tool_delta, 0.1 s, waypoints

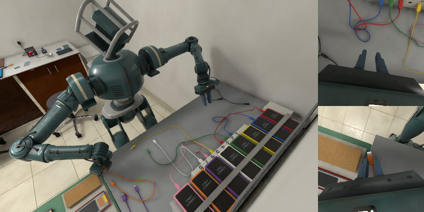R -361 734 381, -32 94 12, 35 -1 94, 15. L 222 645 721, 18 94 -30, -86 0 -51, 27. Base. Camera 766, -7 66 74, 99 10 0

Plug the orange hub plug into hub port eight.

R461521450483500547485 L500500500 B500499501
